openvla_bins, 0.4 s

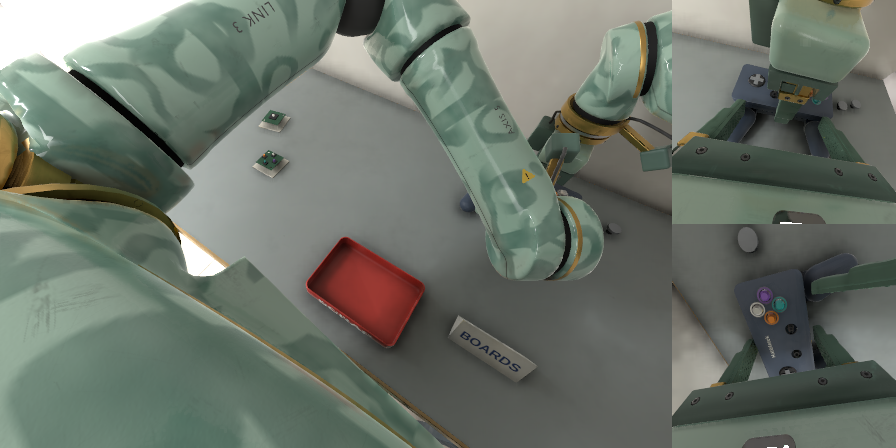R 320 -61 474, 0 53 85, -61 67 -42, 78. L 288 -33 439, 49 -22 84, 79 52 -32, 103. Base. Head 42 58. Camera 398, 0 -53 -85

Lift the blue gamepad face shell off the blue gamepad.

128 128 128 128 128 128 127 128 128 128 128 128 128 239 128 128 128 128 128
